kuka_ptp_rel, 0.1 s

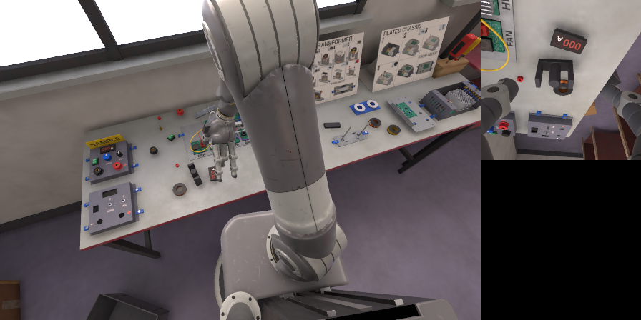R joints -35 25 -24 124 -120 -54 -28, 446 198 162, -12 34 -93, -94 -33 1, 98, tips 0 -62 176, 30 125 157, 0 59 178, -30 125 156. Torso joints 800. Base. Camera 6 148 852, 49 -7 -87, -13 -99 0

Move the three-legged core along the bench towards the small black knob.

PTP_REL {A1 -1.68, A2 1.18, A3 1.08, A4 -0.55, A5 0.28, A6 1.54, A7 1.39}
GRIP(97.8)
